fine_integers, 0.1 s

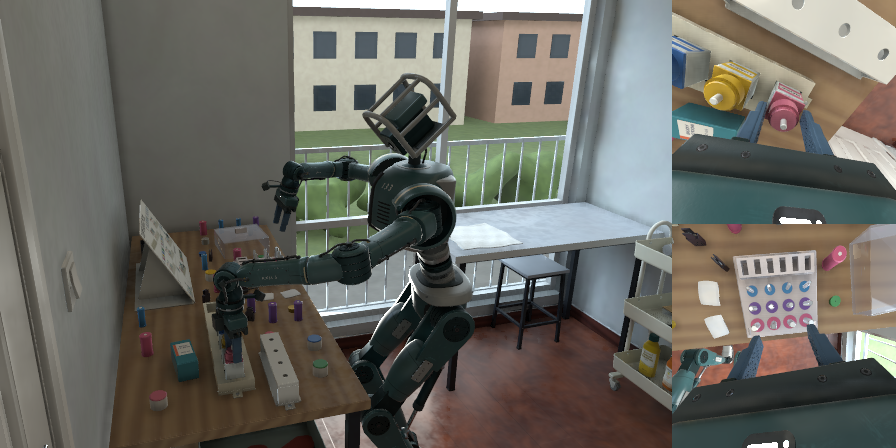R 444 -318 200, 26 -4 -96, 33 -94 13, 62. L 563 382 96, 0 -1 -100, -39 92 0, 48. Base. Camera 431 1626 853, -9 -94 -32, -100 10 1
44418,-31750,20037,29861,5274,3841,6228,56340,38160,9642,6167,-30758,80,4787,0,0,0

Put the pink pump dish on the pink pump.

44421,-31746,20032,29851,5292,3866,6228,56351,38164,9907,6177,-30760,94,4787,3,4,1
